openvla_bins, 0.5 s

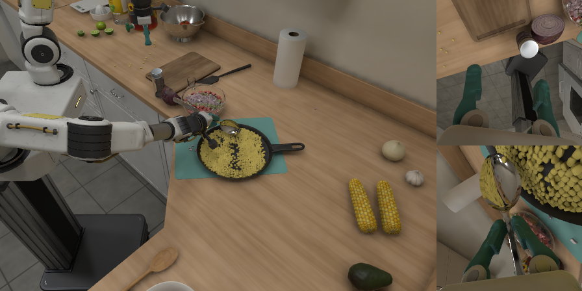R -14 -88 1109, 53 -19 83, -45 77 46, 7. L -273 -418 1198, 0 69 72, 22 70 -68, 72. Camera 824, 0 -69 -72

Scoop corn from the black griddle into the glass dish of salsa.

129 150 125 127 127 127 0 128 128 128 128 128 128 255
